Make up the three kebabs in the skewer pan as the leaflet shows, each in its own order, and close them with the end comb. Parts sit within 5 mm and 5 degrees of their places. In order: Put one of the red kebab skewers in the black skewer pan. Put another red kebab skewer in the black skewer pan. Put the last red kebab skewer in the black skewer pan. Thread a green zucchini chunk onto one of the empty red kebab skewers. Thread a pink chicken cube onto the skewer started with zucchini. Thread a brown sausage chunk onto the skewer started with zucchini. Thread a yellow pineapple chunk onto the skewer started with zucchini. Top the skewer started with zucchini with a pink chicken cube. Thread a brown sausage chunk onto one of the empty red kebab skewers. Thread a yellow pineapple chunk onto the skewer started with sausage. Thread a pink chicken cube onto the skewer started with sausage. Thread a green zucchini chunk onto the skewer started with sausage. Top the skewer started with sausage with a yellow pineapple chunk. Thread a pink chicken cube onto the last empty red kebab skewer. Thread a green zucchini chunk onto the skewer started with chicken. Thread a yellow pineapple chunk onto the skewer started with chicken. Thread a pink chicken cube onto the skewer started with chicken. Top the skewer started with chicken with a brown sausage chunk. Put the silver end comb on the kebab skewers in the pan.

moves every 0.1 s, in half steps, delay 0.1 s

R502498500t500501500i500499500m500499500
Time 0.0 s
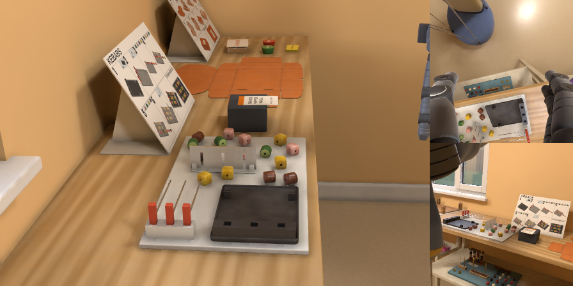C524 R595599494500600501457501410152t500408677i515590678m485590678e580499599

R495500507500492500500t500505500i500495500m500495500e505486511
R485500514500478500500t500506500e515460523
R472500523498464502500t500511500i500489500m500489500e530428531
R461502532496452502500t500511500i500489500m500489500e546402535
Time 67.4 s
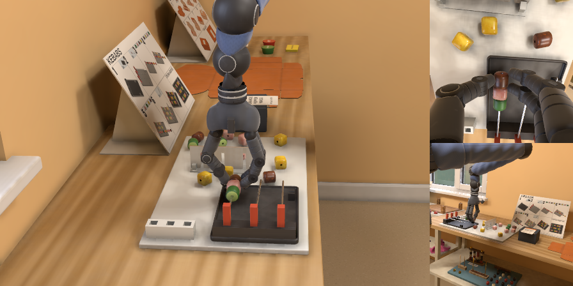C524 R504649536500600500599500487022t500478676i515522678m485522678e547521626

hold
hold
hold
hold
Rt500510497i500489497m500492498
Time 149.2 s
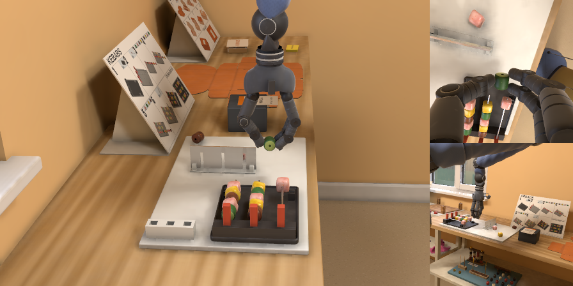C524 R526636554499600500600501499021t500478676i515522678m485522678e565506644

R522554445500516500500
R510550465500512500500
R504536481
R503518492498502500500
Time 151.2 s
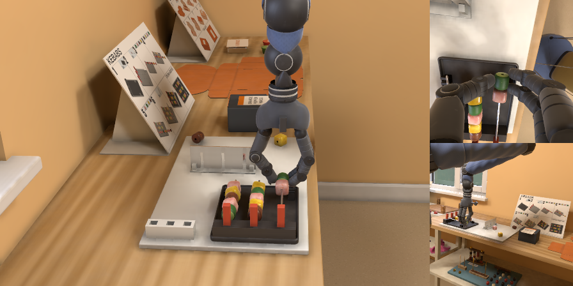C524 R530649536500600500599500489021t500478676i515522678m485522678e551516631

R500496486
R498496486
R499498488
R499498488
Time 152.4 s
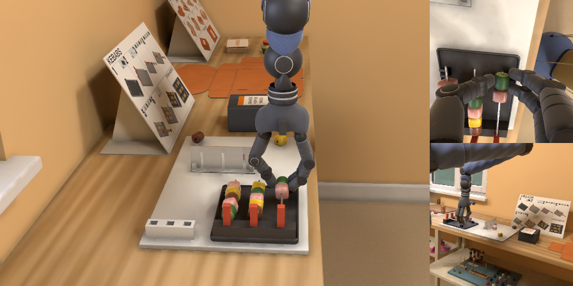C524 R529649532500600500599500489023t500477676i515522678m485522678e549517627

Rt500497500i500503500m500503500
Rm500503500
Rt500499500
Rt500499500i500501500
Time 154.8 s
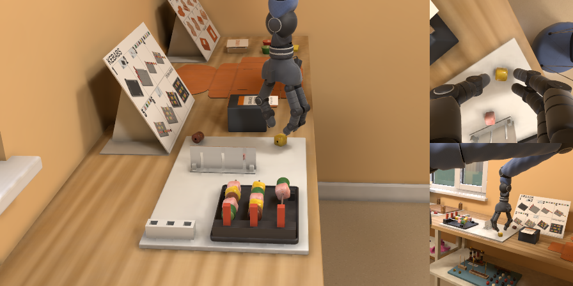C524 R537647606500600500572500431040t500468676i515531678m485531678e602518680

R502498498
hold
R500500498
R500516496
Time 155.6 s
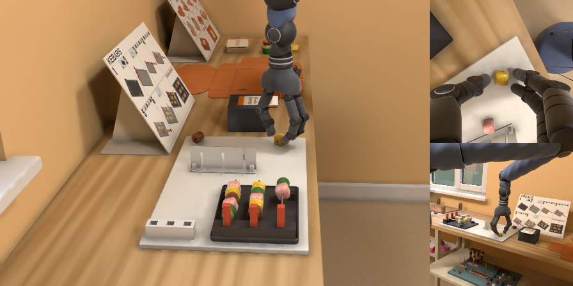C524 R536653605501600500572500431036t500470676i515528678m485528678e600521679

Rt500499500i500500501m500500501
Rt500500501i500501500m500500501
Rt500502501i500497500m500497500
Rt500504501i500495500m500494500
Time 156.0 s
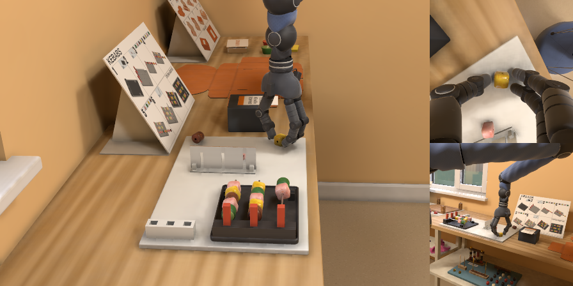C524 R537655605500600500572500431035t500470676i515528678m485528679e599522679

Rt500505500m500494499
Rt500505500i500495500m500494500
Rt500506500i500495500m500494500
Rt500501500i500499500m500499500
Rt500506497i500496498m500496498
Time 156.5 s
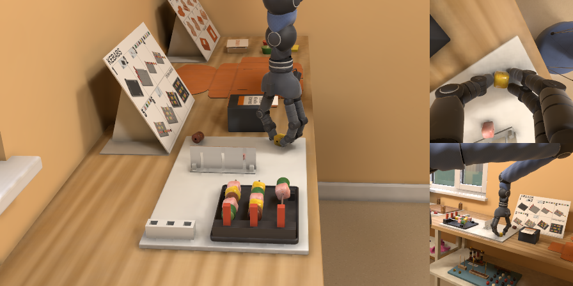C524 R536655605500600500572500431024t500476677i515523679m485522679e599522679

Rt500511496i500492497m500492497
R502496496t500515494i500489496m500489496
R502476496500498500500i500490497
R501458490500494500500i500489497m500489496
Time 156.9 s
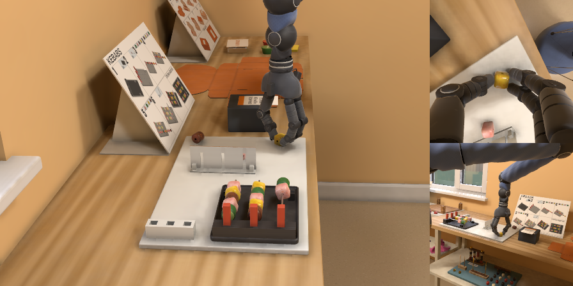C524 R537654605500600500572500431022t500477676i515522678m485522678e599522679

R498454462500488500500
R494462430500480500500e460474470
R492476412500476500500e443478458
R493490404500474500500
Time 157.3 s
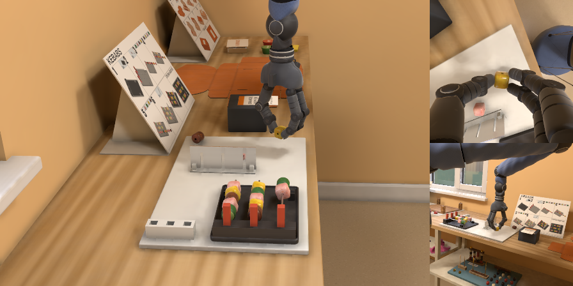C524 R536646595500600500580500440021t500478676i515522678m485521678e596517676

R493498404500474500500
R493498406500476500500
R493498406500476500500e433498443
R493496404500474500500e435496439
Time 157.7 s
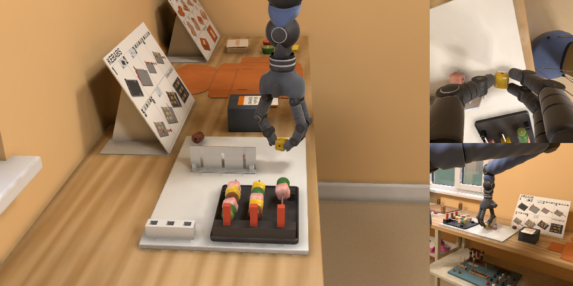C524 R534646575500600501590500456021t500478676i515522678m485521678e580515664

R493496402500474500500e436498437
R493498404498476500500e440502434
R493502408498476500500
R494506414498478500500
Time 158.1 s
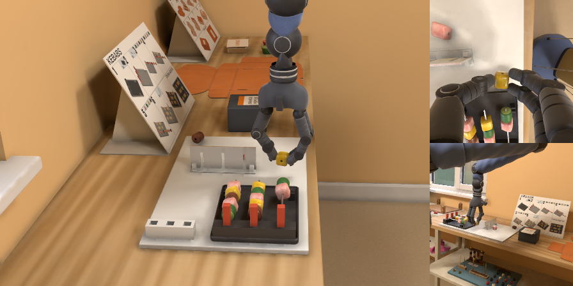C524 R532646554500600501597500474021t500478676i515522678m485521678e565514648

R494512434500484500500
R497516456500488500500
R499510478
hold
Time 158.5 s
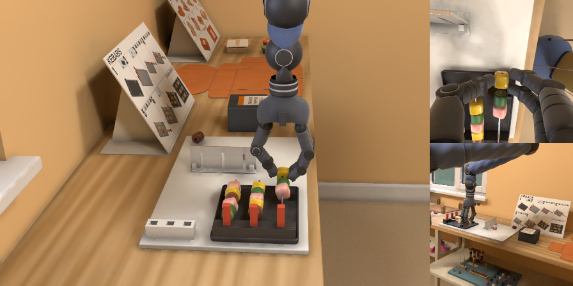C524 R531649542501600501599500486021t500478676i515522678m485521678e555516636

hold
hold
hold
R499498494500498500500
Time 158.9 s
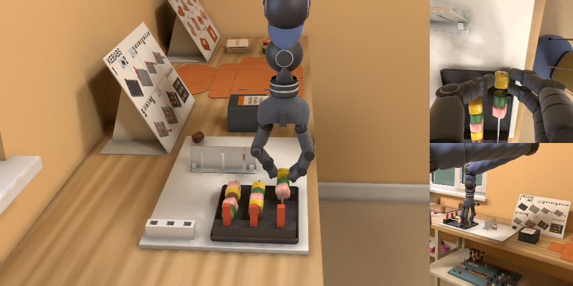C524 R531649542500600500599500486021t500478676i515522678m485521678e555517636

R501498490500492500500
R501498488500490500500
R500498486
R500498486
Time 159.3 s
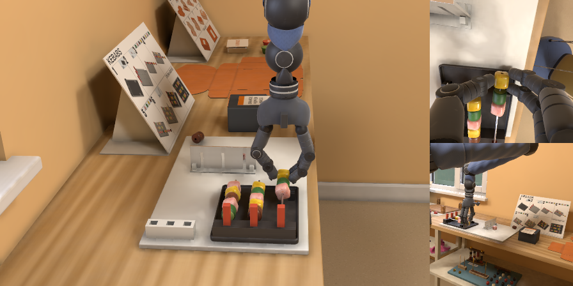C524 R531649540500600500600500491021t500478676i515522678m485521678e554517635

R500498486
R498498486
R498498486
R500498486
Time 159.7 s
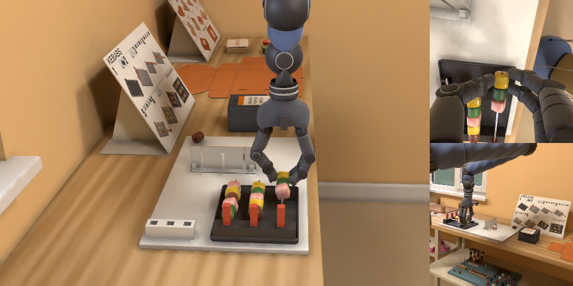C524 R530649538500600500600500491021t500478676i515522678m485521678e553517633

R500498486
R498496486e495498489
R498496486e495498489
R500498486e495502491
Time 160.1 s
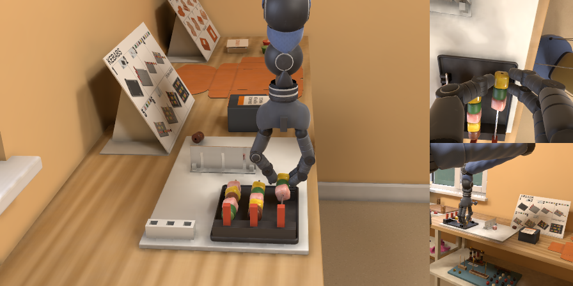C524 R530649535500600500600500491021t500478676i515522678m485521678e551517630

R500498486
R499498488
R499498488
R501498488
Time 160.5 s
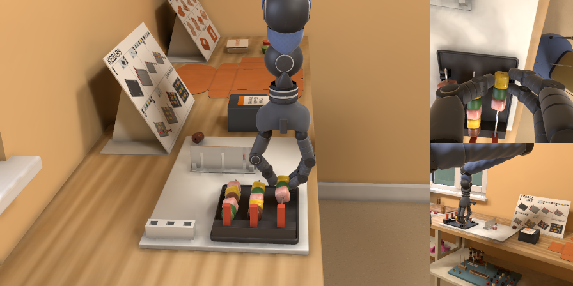C524 R530649533500600500600500491021t500478676i515522678m485521678e550516628

R501498490
hold
hold
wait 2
Rt500510497i500491497m500491497
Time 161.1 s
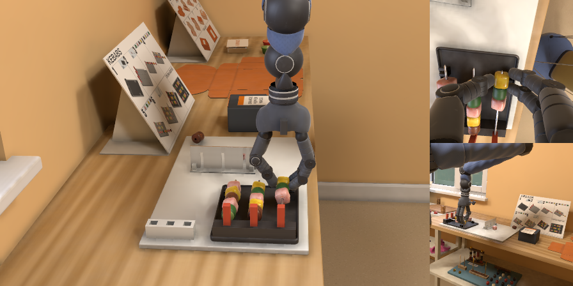C524 R530649531500600500600500491021t500478676i515522678m485521678e549517627

Rt500504499i500496499m500496499
Rt500499500i500501500m500501500
Rt500498500i500502500m500502500
Rt500497500i500503500m500503500
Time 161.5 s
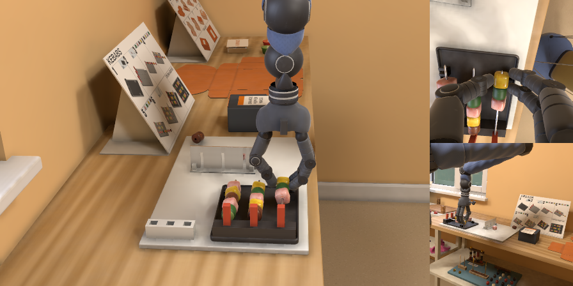C524 R530649531500600500600500491024t500476677i515523678m485522678e549517627

Ri500503500m500503500
hold
Rt500499500i500502500m500502500
Rt500499500m500502500
Rt500499500
R500494498t500499500
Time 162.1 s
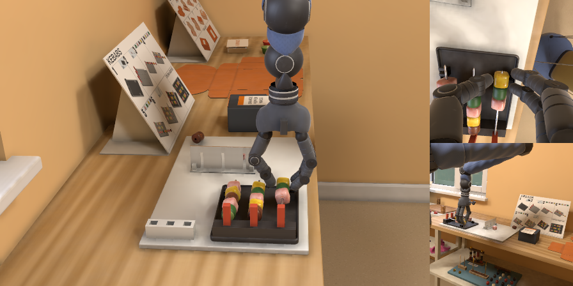C524 R530649531500600500600500491031t500473677i515527678m485526678e549517627

R500476498500496502500t500499500
R498454502500492502500t500498500i500501500m500501500
R490452531500476502500
R476462567500458504500i500502500m500501500
